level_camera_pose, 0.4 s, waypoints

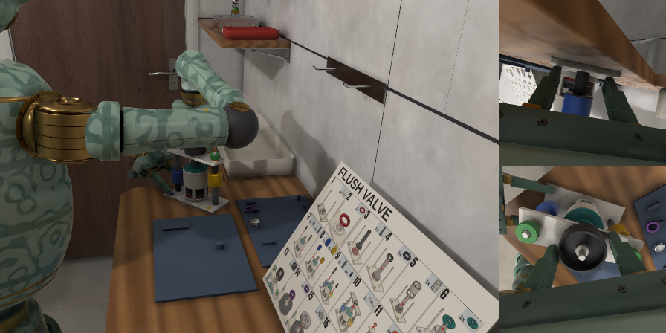R -134 429 1100, 0 100 0, 100 0 -9, 65. L -203 571 1145, 72 51 -47, 55 0 83, 55. Base. Camera 594, 1 40 91, 100 -3 0
R467607525500600500600500491065 L449643536572551453555500583055 B500500500

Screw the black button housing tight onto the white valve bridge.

R467607525500600500600500498048 L449645536571553453555500583055
